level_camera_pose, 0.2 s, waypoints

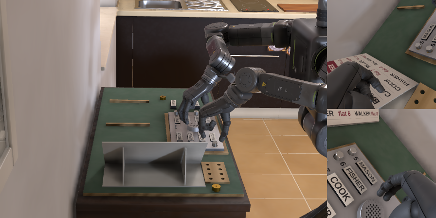R 130 736 1778, 0 100 0, -92 1 -40, 54, tips 15 12 124, 23 81 125, 7 81 125, -10 41 66, -22 39 59. L 161 659 1465, 0 100 0, 92 0 -39, 25, tips 15 -19 124, 15 -74 125, 6 -43 74, -10 -40 66, -22 -39 60. Base. Camera 804, 1 37 93, 100 -3 0
R533684694500600500408501460054t500500500i500500500m500500500r500500500l500500500 L540665616500600500592500461025t500500500i500500500m500500500r500500500l500500500 B500500500

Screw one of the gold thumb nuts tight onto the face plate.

R531679700501600500413501451042t500512499i500494500m500494499r500500498
